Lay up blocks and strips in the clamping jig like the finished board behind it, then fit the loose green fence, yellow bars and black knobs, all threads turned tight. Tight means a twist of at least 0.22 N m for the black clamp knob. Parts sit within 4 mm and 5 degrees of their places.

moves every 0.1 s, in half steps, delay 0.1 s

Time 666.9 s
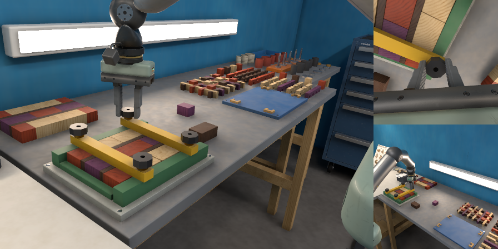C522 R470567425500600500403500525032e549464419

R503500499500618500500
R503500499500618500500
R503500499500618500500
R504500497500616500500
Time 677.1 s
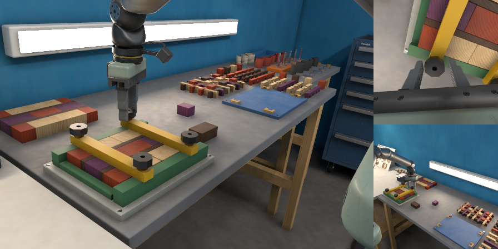C522 R470567425500600501479501402044e535466379

R502502501500406500500
R501500503500386500500
R500498500498384499500
R500500500500384500500
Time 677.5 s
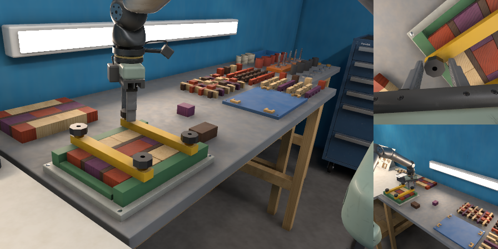C522 R470567425500600500547500412044e537464384

R500500500500384500500
R500500500500384500500
R500500500500382500500
R500500500500384500500
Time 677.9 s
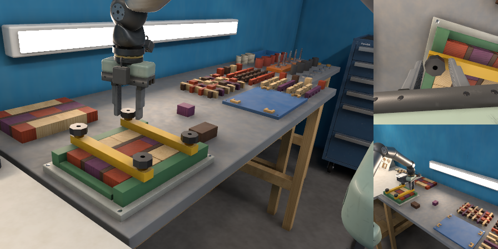C522 R470567425500600500598501482044e540461391

R500500500500384500500
R500500500501384498500
R500500500501384498500
R500500500500384500500
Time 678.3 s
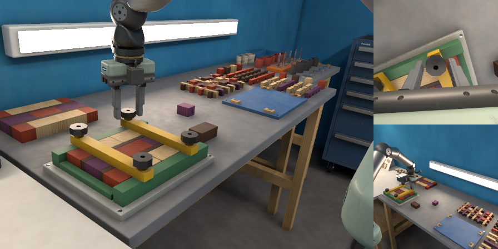C522 R470567425500600501575500566044e542461399

R502500501500384500500
R500500500500384500500
R500500500500384500500
R500500500501384498500
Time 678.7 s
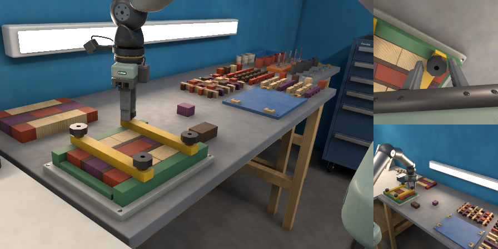C522 R470567425499600500496500600044e545461407

R501500498501382498500
R500502500500382500500
R502500501500384500500
R500500500500384500500
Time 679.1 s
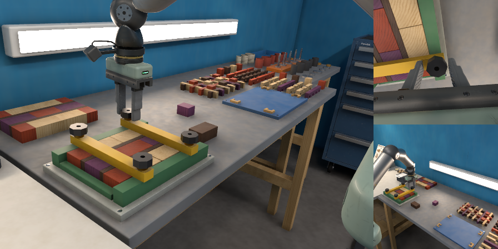C522 R470567425500600500419499559044e547462414

R498500499500384500500
R499500502500384500500
R500500500500384500500
R500502500500384500500e510522538
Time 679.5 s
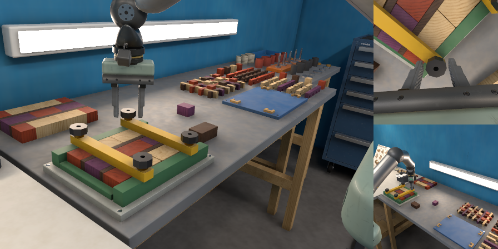C522 R470567425500600500404500473044e550465422

R500500500500384500500
R500500500500384500500
R501500498500392500500
R500500500500432500500
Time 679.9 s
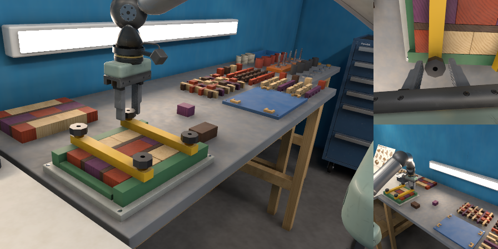C522 R470567425500600500459500409044e552470429

R500500500500478500460
R500500500500498500460
R499502497500500500467
hold
R499502497500508500500
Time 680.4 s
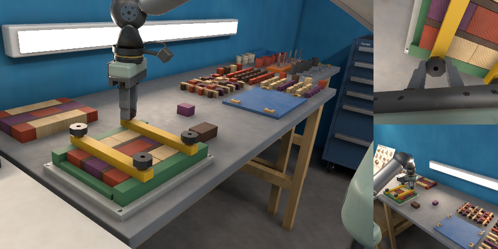C522 R470567426500600500478500402032e553471431

R499502497500550500500
R499502497500592500500
R499502497500612500500
R501502498500616500500
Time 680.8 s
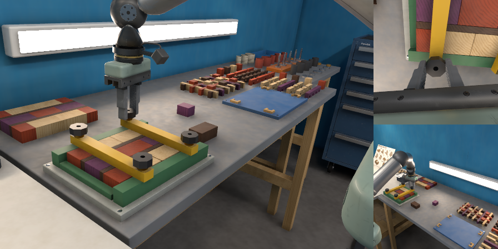C522 R470567425500600500446500416032e552469429

R501502498500616500500
R501502498500616500500
R501502498500616500500
R501500498500614500500
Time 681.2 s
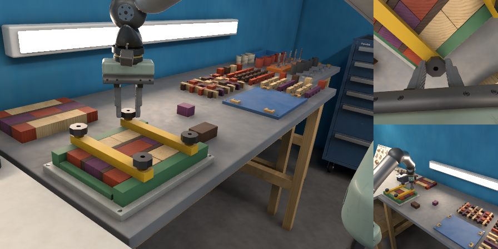C522 R470567425500600500401500489032e549465421

R501500498500614500500
R503500499500616500500
R503500499500616500500
R503500499500616500500
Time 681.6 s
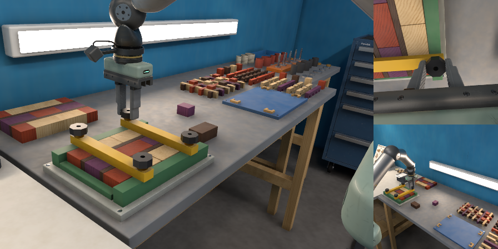C522 R470567425500600500427500569032e547463414

R503500499500616500500
R504500497500616500500
R504500497502616501500
R504500497500616500500
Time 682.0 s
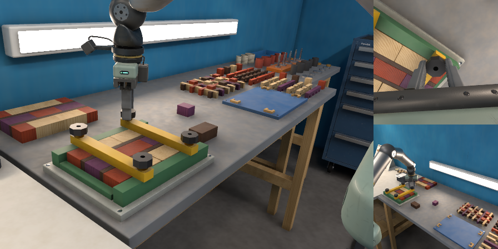C522 R470567426500600500507500600032e545461407

R504500497500616500500
R504500497500616500500
R502500496500616500500
R502500496500614500500
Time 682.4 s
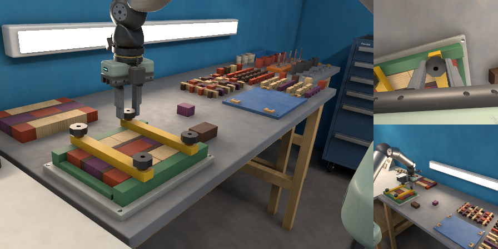C522 R470567426500600500581500559032e542461399

R502500496500598500500
R502500496500582500500
R502500496500566500500
R502500496500550500500
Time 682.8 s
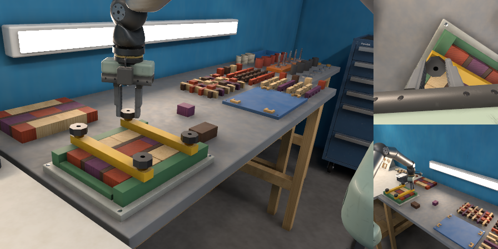C522 R470567426500600500599500490032e540461393

R500500496500530500500
hold
hold
R500500496500538500500
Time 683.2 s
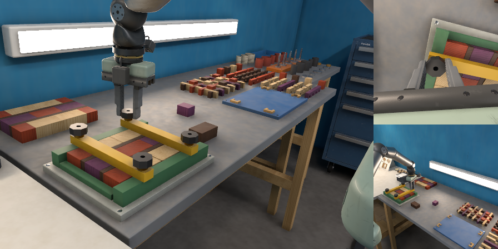C522 R470567426500600501595500467032e540462391

R500500496498568499500
R500500496500550500500
R501500498500524500500
hold
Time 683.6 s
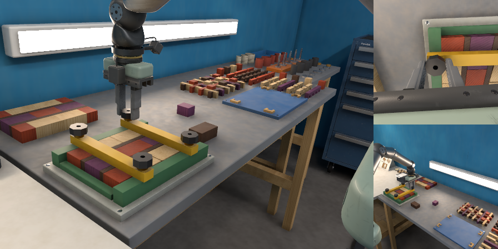C522 R470567425500600501581500442034e538462388

hold
R503500499497506501510
hold
R502498501500506500500
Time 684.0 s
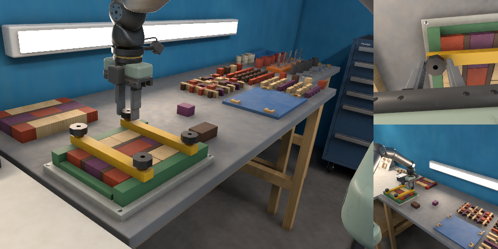C522 R470567425500600500580500440044e538462388

hold
R500498500
R500488500
R500474500500500500526
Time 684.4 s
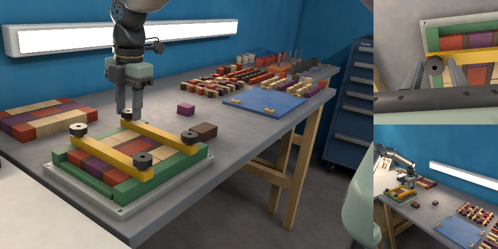C522 R470567425500600500578500438044e539462388

R502456501
R507442499
R522438495
R541444493
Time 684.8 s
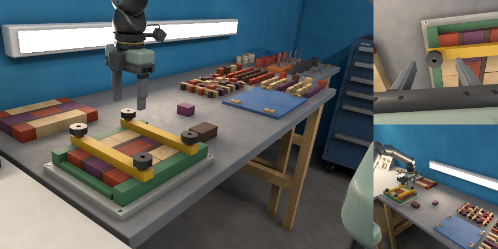C522 R471558425500600500578500438070e542458387

R558442491
R568436489
R572434489
R572434489
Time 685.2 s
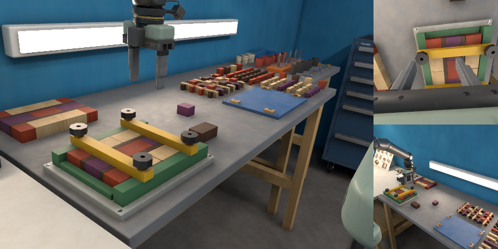C522 R482544423499600500578501438070e554445384

R569438487
R563444489
R544460493
R524478496
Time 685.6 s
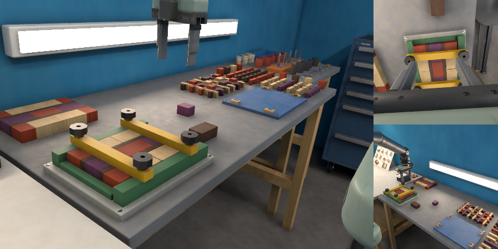C522 R498531421499600500578501438070e570434381

R510492498
hold
hold
R499500502
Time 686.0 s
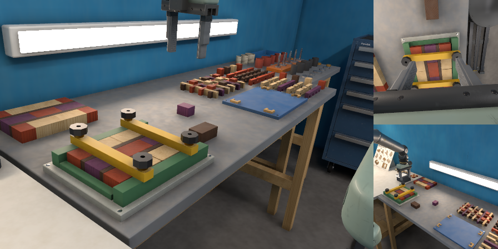C522 R501527420500600500578500438070e574432381

hold
hold
hold
hold
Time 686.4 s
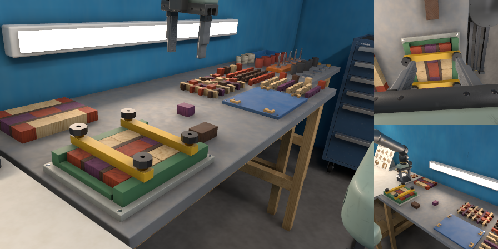C522 R501527420500600500578500438070e574432381

hold
hold
hold
hold
